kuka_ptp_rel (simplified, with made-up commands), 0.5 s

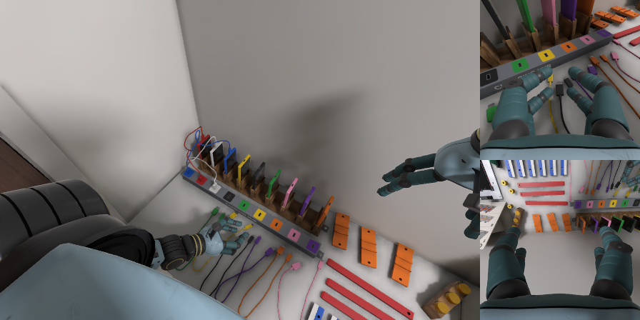R joints 94 36 -80 102 -84 101 157, 453 -110 427, 0 0 -100, 0 100 0, 112, tips 19 -66 131, 19 66 131, -19 66 131, -19 -66 131. L joints -35 38 -21 99 22 11 86, 340 208 62, 79 -42 -45, -48 -88 -2, 22, tips 19 19 132, 19 -19 131, -19 -19 131, -19 19 131. Torso joints 878. Base. Camera 115 44 773, 52 36 -78, 57 -82 0

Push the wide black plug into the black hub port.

R: PTP_REL {A1 0.01, A2 -0.01, A3 0.01, A4 0.05, A5 0.01, A6 0.01, A7 0.06}
L: PTP_REL {A1 1.88, A2 -3.09, A3 -1.27, A4 -5.84, A5 -0.19, A6 6.72, A7 -0.24}
L: GRIP(22.3)
